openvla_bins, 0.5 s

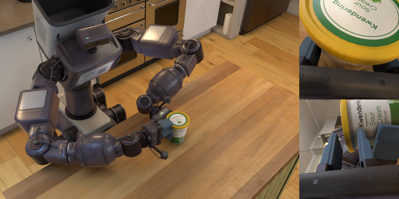R 72 104 1264, 80 -38 46, -2 75 66, 27. L 109 127 1332, 75 61 -27, -63 50 -60, 79. Camera 1959, 2 -75 -66

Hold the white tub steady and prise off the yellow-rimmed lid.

127 128 127 128 128 128 17 128 128 128 128 128 128 198
